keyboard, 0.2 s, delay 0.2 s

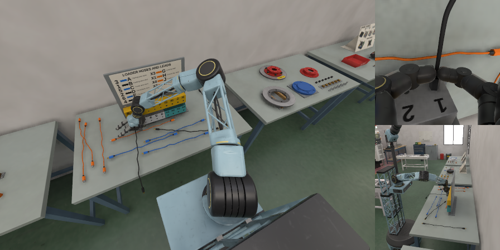R -396 859 641, -36 93 2, -84 -31 -45, 1, tips 0 -14 159, 30 109 170, 0 10 161, -30 111 168. Base. Camera 915, 0 78 62, 100 0 0

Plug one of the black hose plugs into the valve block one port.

> d1 s1 z14 thumb 0 -6 1 index 0 3 -2 middle 0 9 2 ring 0 5 -4
